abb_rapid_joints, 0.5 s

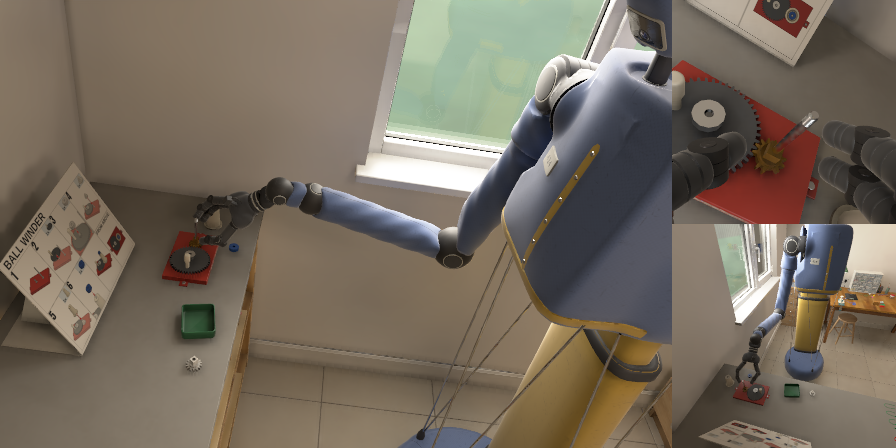R joints 8 8 10 96 -14 -53 75, 895 -400 91, 77 -7 -63, 21 -91 35, 56, tips 0 -40 177, 15 38 178, -15 39 178. Torso joints 885. Base. Camera 723 1003 1237, -11 -78 -61, -99 3 14
MoveAbsJ [7.9,8.0,9.6,96.1,-14.1,-53.0,75.4], vmax, fine, tool0;
g_MoveTo 56.1;
Set_thumb [0.0,-40.2,176.7];
Set_index [15.2,38.2,178.2];
Set_middle [-15.2,38.6,178.3];
Set_torso [884.9];
Set_base [0.0,0.0,0.0];

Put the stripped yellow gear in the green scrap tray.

MoveAbsJ [9.9,8.1,8.9,92.4,-13.0,-51.2,74.4], vmax, fine, tool0;
g_MoveTo 56.3;
Set_thumb [0.0,-40.3,176.7];
Set_index [15.2,38.1,178.1];
Set_middle [-15.2,38.7,178.2];
